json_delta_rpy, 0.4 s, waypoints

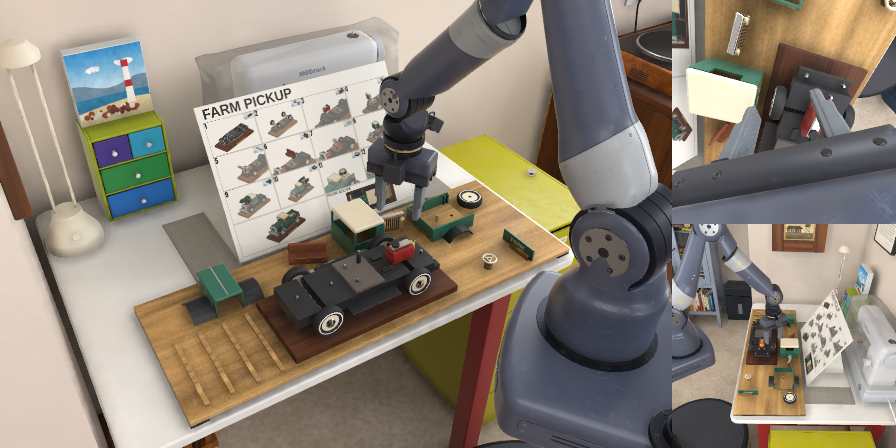R 413 -169 139, 0 0 -100, -100 6 0, 58. Camera 149 732 822, 31 -73 -61, -92 -39 0

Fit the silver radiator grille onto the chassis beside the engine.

{"arm": {"position": {"x": 26.2, "y": -56.9, "z": -14.2}, "rotation": {"roll": -0.2, "pitch": 0.4, "yaw": 33.1}}}
